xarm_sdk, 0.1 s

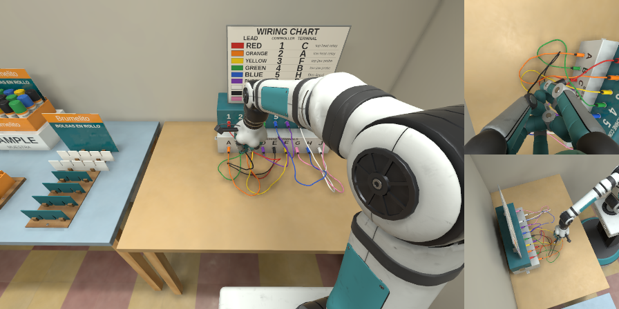R 558 140 1037, 19 9 -98, 66 -75 6, 16, tips 0 25 104, 10 -5 149, 6 11 148, 4 -11 125, 23 10 79. Base. Head 0 45. Camera 23 187 1557, 71 0 -71, 0 -100 0
arm.set_servo_cartesian([557.8, 139.8, 1037.2, 176.4, -11.6, 42.2])
arm.set_gripper_position(89)
arm.move_thumb(0.0, 24.6, 104.4)
arm.move_index(10.1, -5.1, 148.6)
arm.move_middle(6.0, 11.0, 147.9)
arm.move_ring(4.4, -10.8, 124.9)
arm.move_little(23.5, 9.5, 78.8)
base.move(0.0, 0.0, 0.0)
head.move(0.1, 45.0)

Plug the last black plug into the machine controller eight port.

arm.set_servo_cartesian([564.2, 129.4, 1036.3, 175.8, -12.3, 33.8])
arm.set_gripper_position(118)
arm.move_thumb(0.0, 27.8, 99.2)
arm.move_index(3.6, 5.1, 143.7)
arm.move_middle(8.0, 1.2, 144.2)
arm.move_ring(12.3, -16.9, 112.6)
arm.move_little(21.1, 6.9, 91.7)
